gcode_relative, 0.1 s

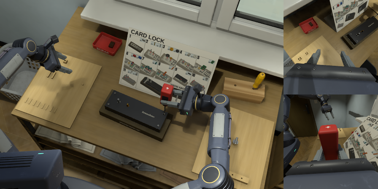R 566 -164 238, -2 95 -30, 100 2 1, 42. L 568 292 229, 40 -40 -83, -71 -71 0, 68. Base. Camera -81 -298 1413, 46 17 -87, 36 -93 1

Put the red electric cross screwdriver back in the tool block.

T1 G91 G1 X7.0 Y-8.3 Z5.6 A-0.1 B0.0 C-2.6 S31.9
T2 G91 G1 X-0.5 Y0.0 Z0.3
